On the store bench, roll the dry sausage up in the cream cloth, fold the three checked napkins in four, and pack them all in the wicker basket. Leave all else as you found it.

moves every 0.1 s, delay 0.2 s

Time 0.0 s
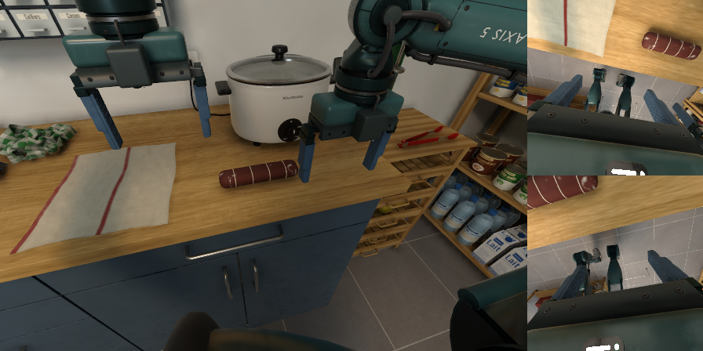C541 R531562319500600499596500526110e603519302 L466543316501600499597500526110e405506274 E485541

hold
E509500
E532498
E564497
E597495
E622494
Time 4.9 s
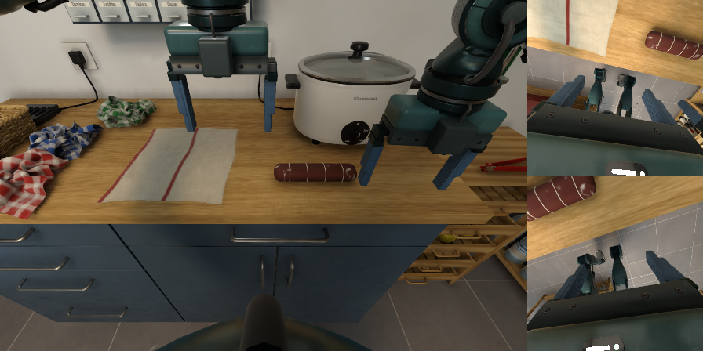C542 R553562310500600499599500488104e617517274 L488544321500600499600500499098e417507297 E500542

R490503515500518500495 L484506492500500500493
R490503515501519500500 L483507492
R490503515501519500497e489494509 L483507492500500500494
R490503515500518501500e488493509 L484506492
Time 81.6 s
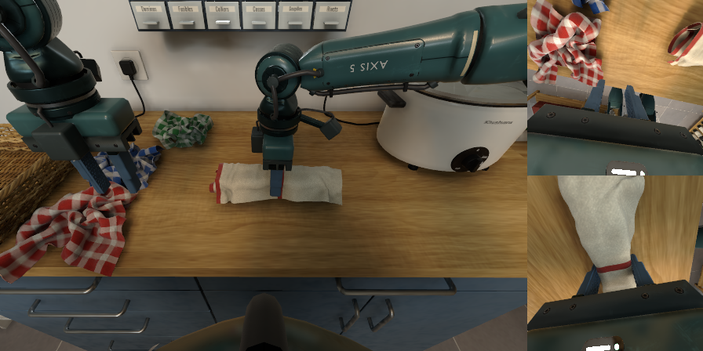C542 R508581329500600500495500400049e575511301 L447560307500600500600500500036e380516271 E500542

R541498496
R543499496500499500500e536501483
R543499495e534501481
R543499495499499500500e534502479
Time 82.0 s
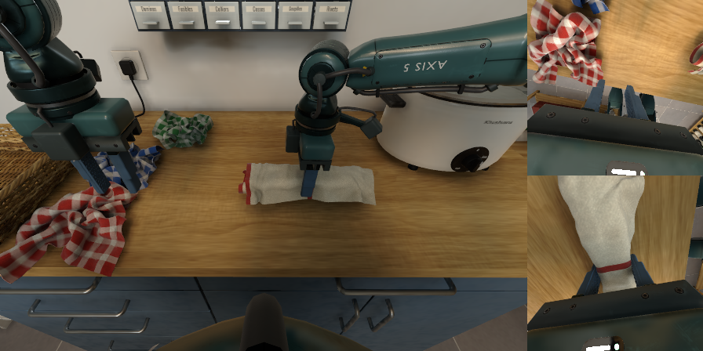C542 R523580327500600500496500400049e588511296 L447560307500600500600500500036e380516271 E500542

R543499495
R544500495500499499500
R544499495
R543499496500499499500
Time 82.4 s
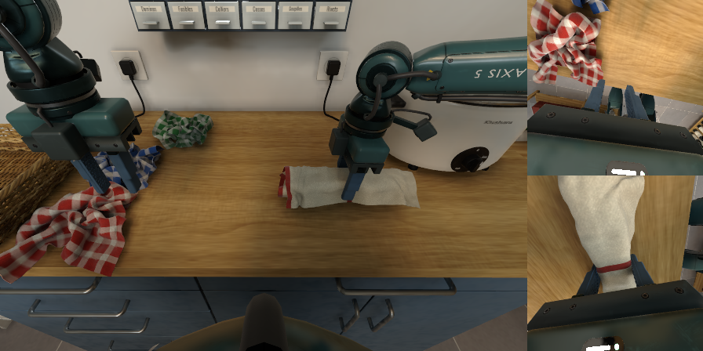C542 R542580325499600500497500400049e603513287 L447560307500600500600500500036e380516271 E500542

R543499496
R540500495500499500500e523507473
R537501495500499500500
R528503497
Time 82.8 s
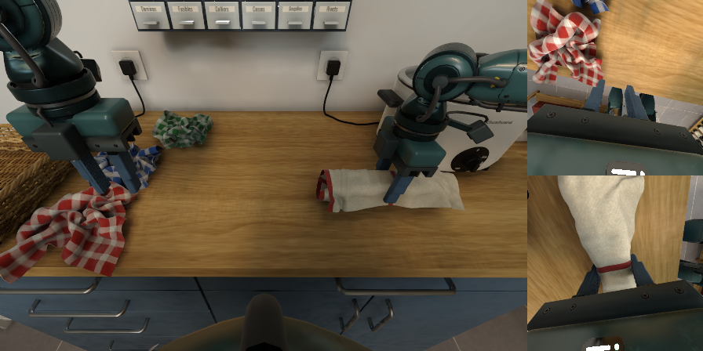C542 R561580323500600500499500400049e616517276 L447560307500600500600500500036e380516271 E500542

R520506499
R512508499
R507510500
R504511500
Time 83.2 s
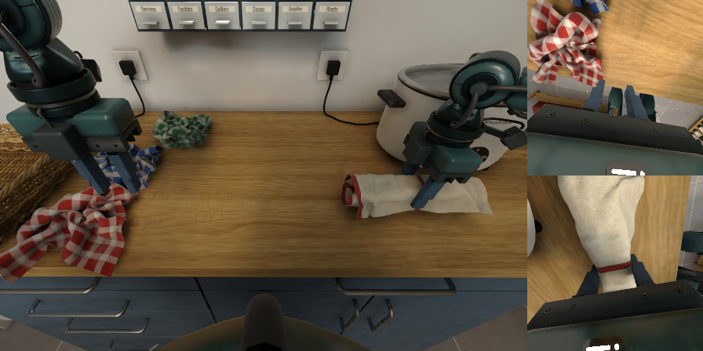C542 R572583322500600500500500400049e623521267 L447560307500600500600500500036e380516271 E500542

R503511500
R502507500
hold
hold
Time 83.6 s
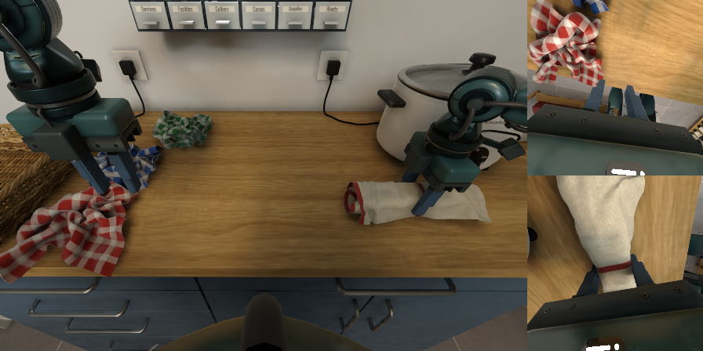C542 R574587322500600500500500400049e624523266 L447560307500600500600500500036e380516271 E500542

hold
R500500500500500500490
R500500500500500500490
R500500500500500500490
hold
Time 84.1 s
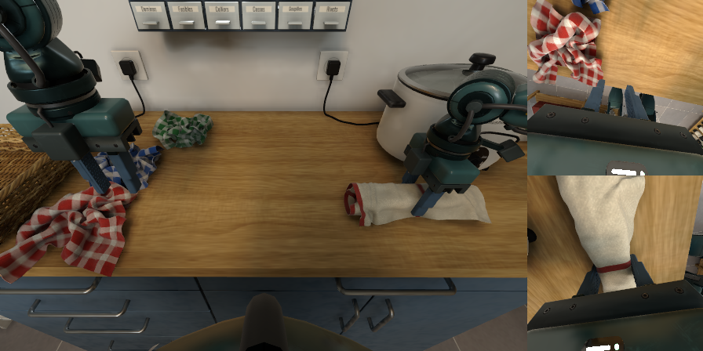C542 R574588322500600500500500400048e624524267 L447560307500600500600500500036e380516271 E500542

hold
hold
R500501500500500500513
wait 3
R500500500500500500520
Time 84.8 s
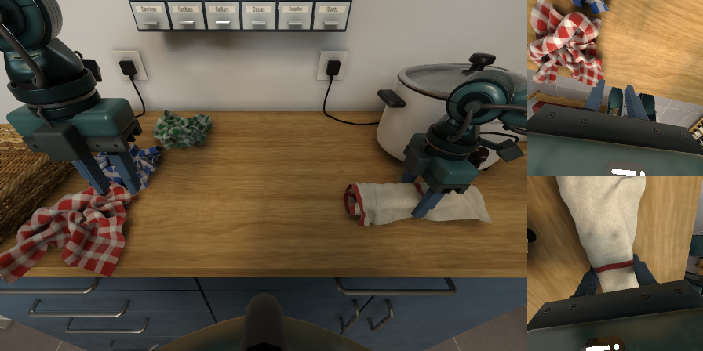C542 R574588322500600500500500400059e624524267 L447560307500600500600500500036e380516271 E500542

R500498500
R500495500
R500490500
R500486500
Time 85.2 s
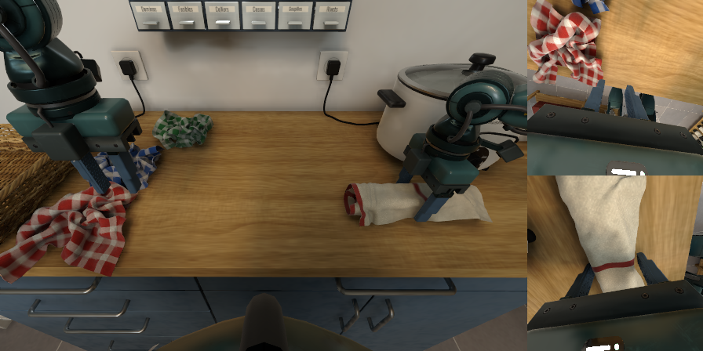C542 R574588322500600500500500400079e624524267 L447560307500600500600500500036e380516271 E500542

R500482500
R500480500
R499481499
R498483498500499500496
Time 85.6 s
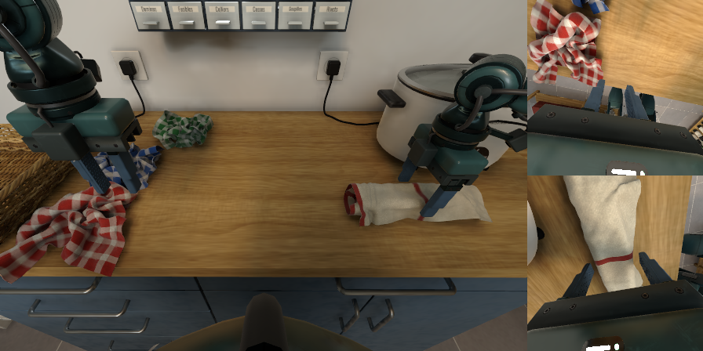C542 R574582322500600500500500400081e624522266 L447560307500600500600500500036e380516271 E500542

R497487497500492500500
R495490496500485500494e499493498
R494493494500482500500
R493495493500481500496
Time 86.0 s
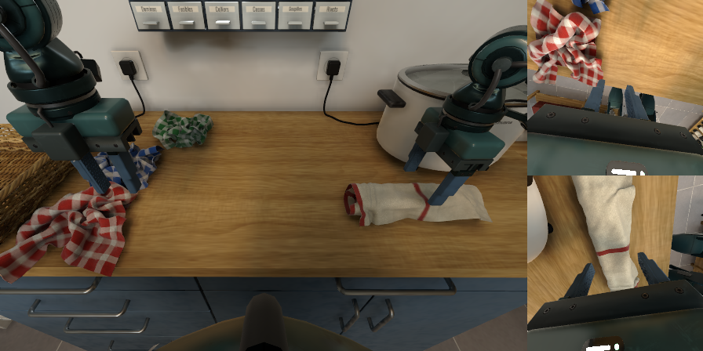C542 R573575321500600500505500400077e624520265 L447560307500600500600500500036e380516271 E500542

R493497492500481500500
R493497493500482500496
R493497493500482500500
R493497493500481500496
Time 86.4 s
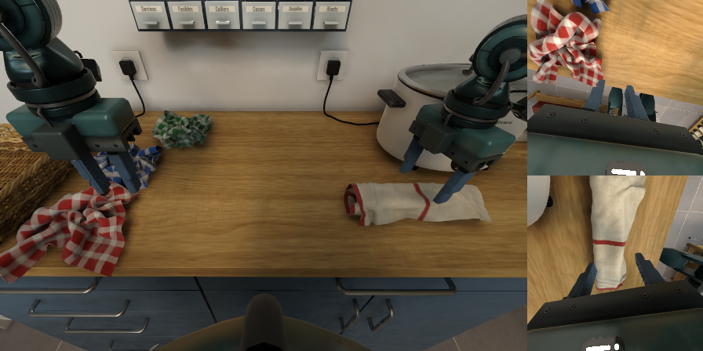C542 R571572318500600500532500405069e624519265 L447560307500600500600500500036e380516271 E500542

R493496492500481500500
R493496492500482500496
R493497493500482500500
R493497493500482500495e498497501
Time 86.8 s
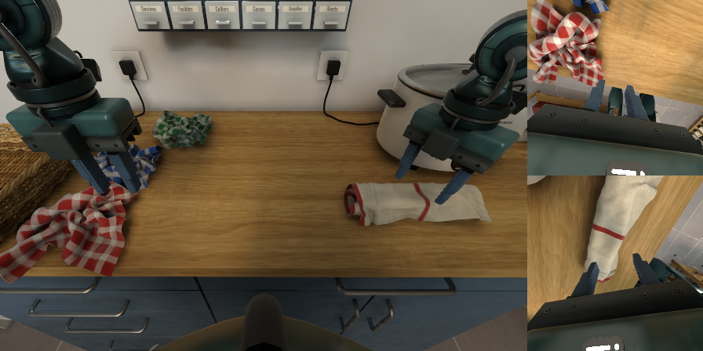C542 R567570315500600500558500418061e624519265 L447560307500600500600500500036e380516271 E500542

R492497493500481499500e498495501
R492496493500481499496e498496502
R493496493500482500500e499498501
R493497493499482500496
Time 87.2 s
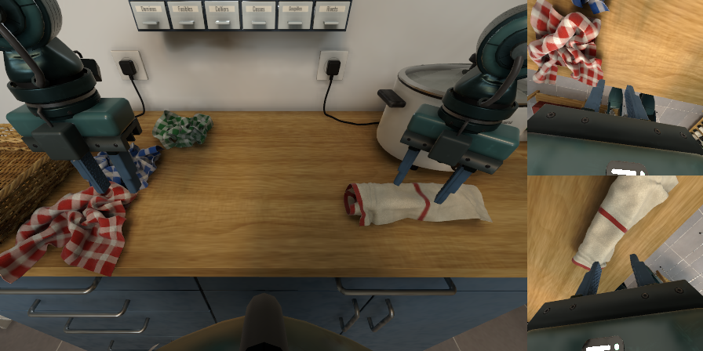C542 R564569311500600501581500441048e623518266 L447560307500600500600500500036e380516271 E500542

R493497493500481500500
R492496493500481500495
R493496492500482500500
R493497492500482500496
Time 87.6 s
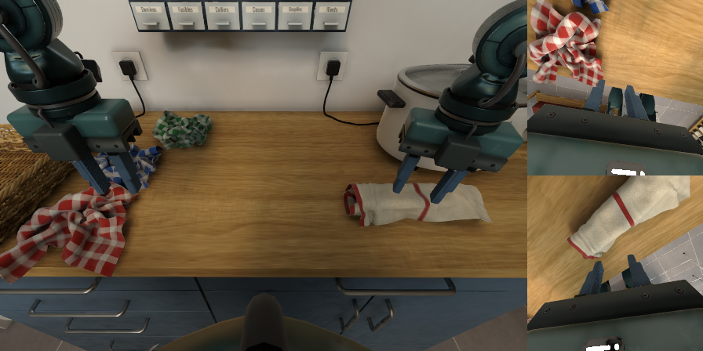C542 R561568309500600500593500463044e623518266 L447560307500600500600500500036e380516271 E500542

R493497493500482500500
R493496493499482500500
R495498495499488500500
R498499499500496500500
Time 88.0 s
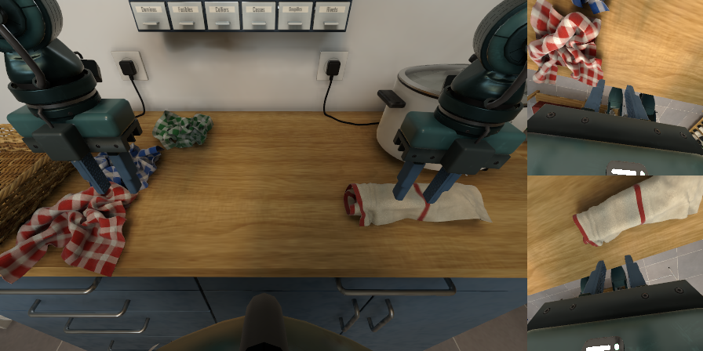C542 R558566305500600500600500493035e622517267 L447560307500600500600500500036e380516271 E500542

R500500500
hold
Re500497498
R500496500e499493498 L500496500e500497500
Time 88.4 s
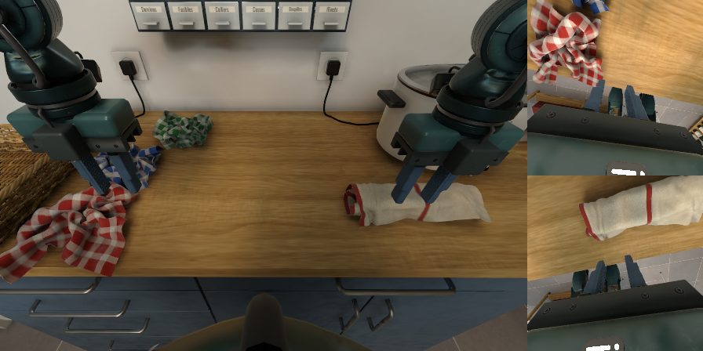C542 R557565304500600500600500500035e622517267 L447560307500600500600500500036e380516271 E500542

R500489500e500488499 L500489500e500490500
R500482500e500482500 L500482500e500482500
R500476500e500478500 L500476500e500478500
R500474500e499477500 L500474500e501477500
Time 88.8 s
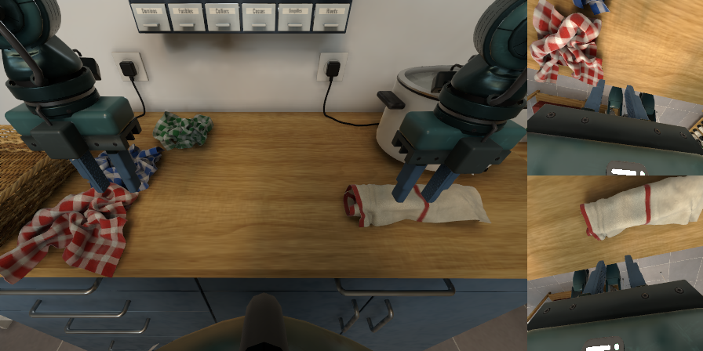C542 R557565304500600500600500500035e622515267 L447560307500600500600500500036e380515271 E500542

R500477500e500479500 L500477500e500479500
R500479500e500480500 L500479500e500480500
R500481500e500481500 L500481500e500480500
R500482500e500481500 L500482500e500481500
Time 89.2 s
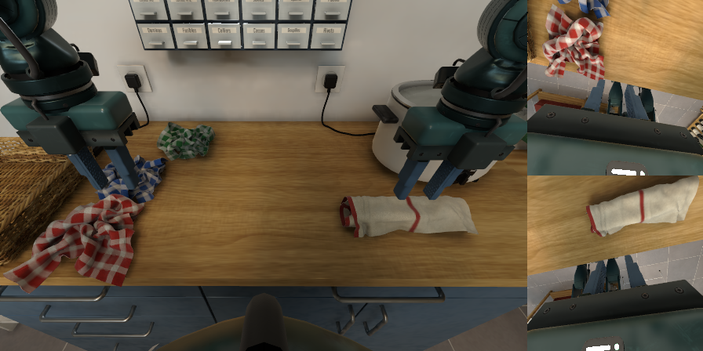C542 R557563304500600500600500500035e621515267 L447558307500600500600500500036e381515271 E500542

R500482500e500481500 L500482500e500481500
R500482500e500481500 L500482500e500481500
R500487500e501483500 L500487500e499483500
R500494500e501489500 L500494500e499490500
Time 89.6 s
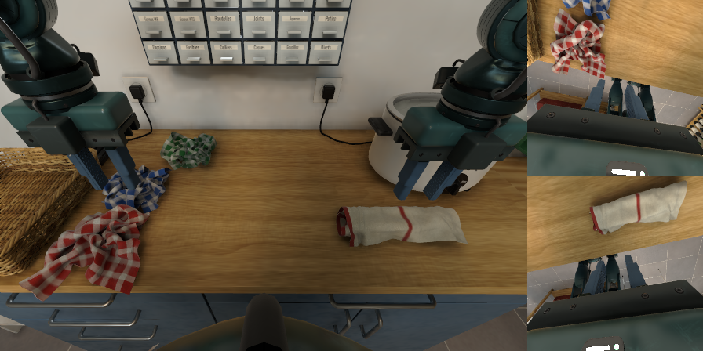C542 R557563304500600500600500500035e621515267 L447558307500600500600500500036e381515271 E500542

hold
hold
hold
hold
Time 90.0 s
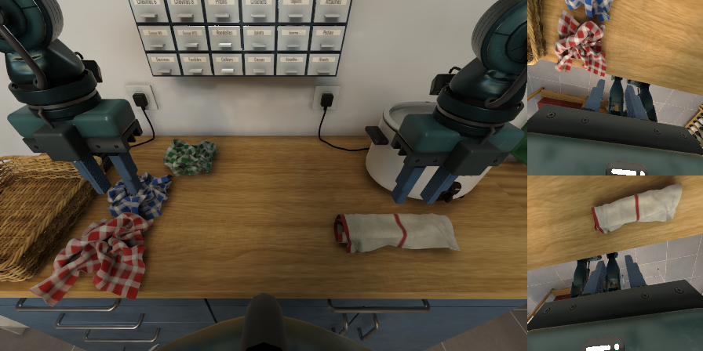C542 R557566304500600500600500500035e622516267 L447561307500600500600500500036e380516271 E500542

hold
B500504500
B501511500
B502519500
B502526500
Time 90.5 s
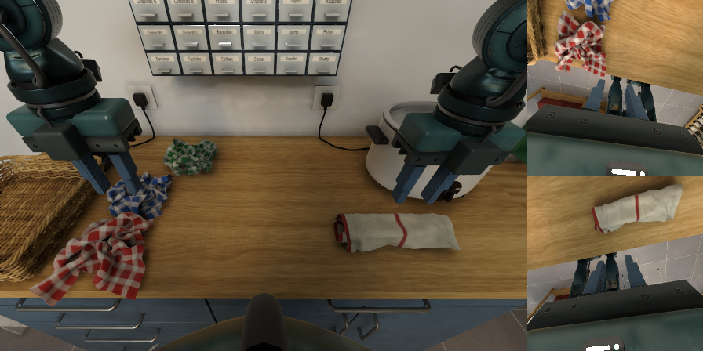C542 R557565304500600500600500500035e621516267 L447560307500600500600500500036e380516271 E500542

B503530501
B503530501
B503528500
B502523500
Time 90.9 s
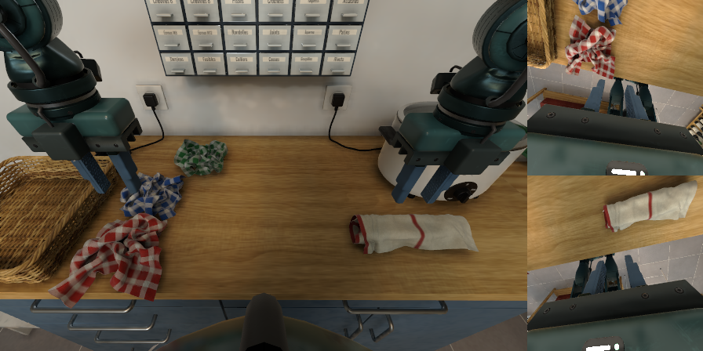C542 R557565304500600500600500500035e620516267 L447560307500600500600500500036e379516271 E500542

B501516500
R501500500 B500507500
hold
B500500500
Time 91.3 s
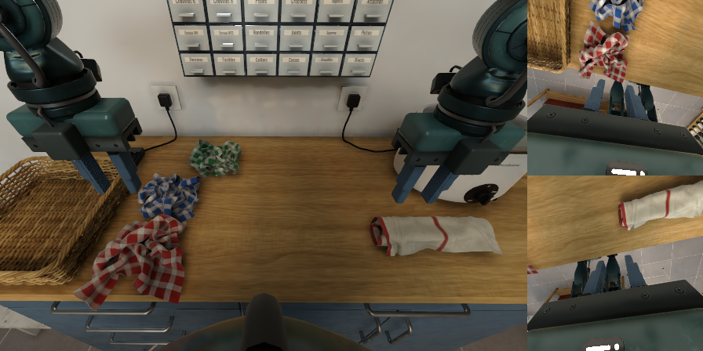C542 R557565304500600500600500500035e622516267 L447560307500600500600500500036e381516271 E500542

B500502500
B501503500
B501504500
B500505500
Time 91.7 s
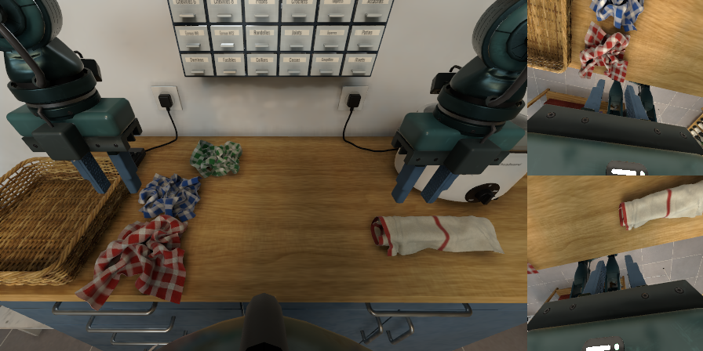C542 R557565304500600500600500500035e621516267 L447560307500600500600500500036e380516271 E500542

B500506500
B501506500
B501507500
B501508501
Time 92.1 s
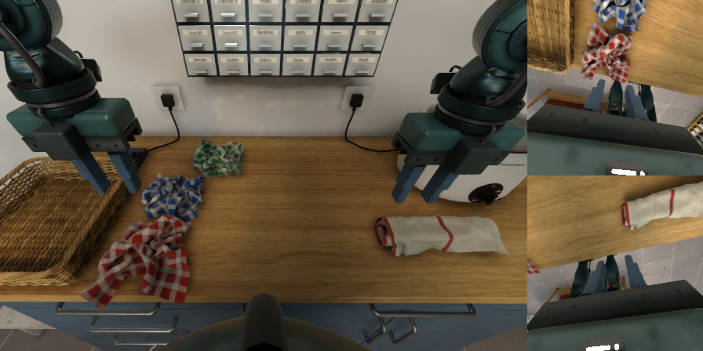C542 R557565304500600500600500500035e621516267 L447560307500600500600500500036e380516271 E500542

B501509501
B501509500
B500509500
B500509500
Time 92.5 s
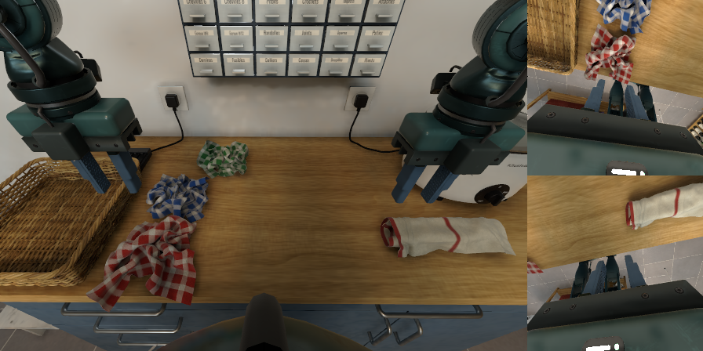C542 R557565304500600500600500500035e622516267 L447560307500600500600500500036e380516271 E500542

B501510500
B501511500
B501511500
B501510500
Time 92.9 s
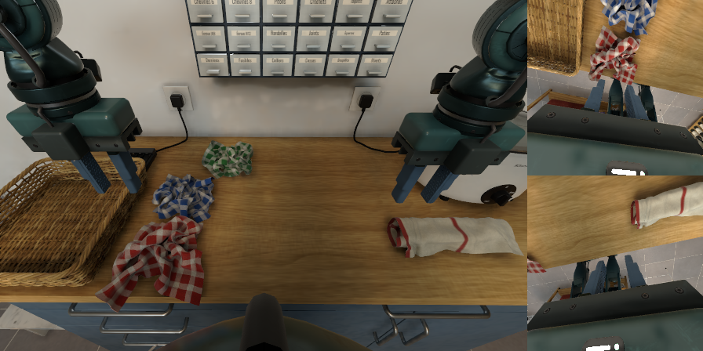C542 R557565304500600500600500500035e621516267 L447560307500600500600500500036e380516271 E500542

B501510500
B501511500
B501511500
B501510500
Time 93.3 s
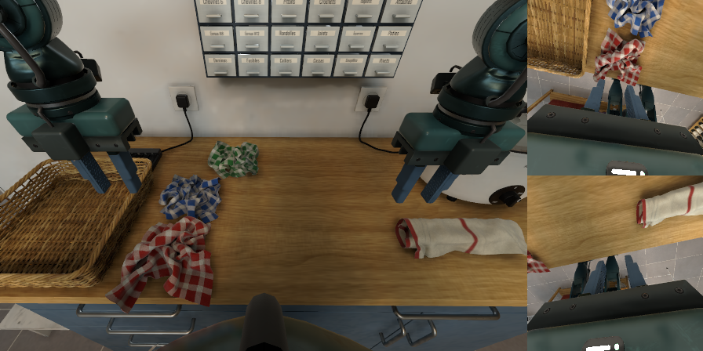C542 R557565304500600500600500500035e621516267 L447560307500600500600500500036e380516271 E500542

B501509500
B501509500
B501509500
B501509500
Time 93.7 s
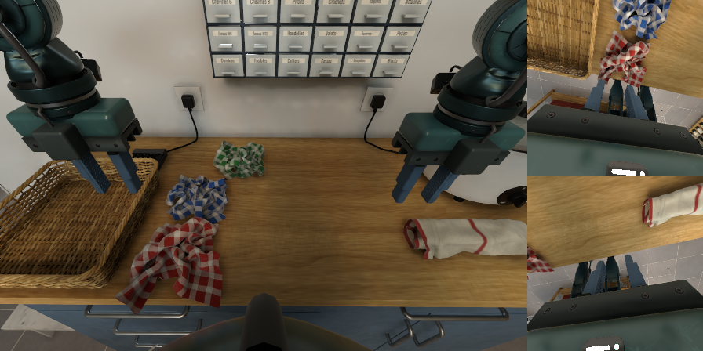C542 R557565304500600500600500500035e622516267 L447560307500600500600500500036e380516271 E500542

B501508501
B500507501
B500507500
B501506500
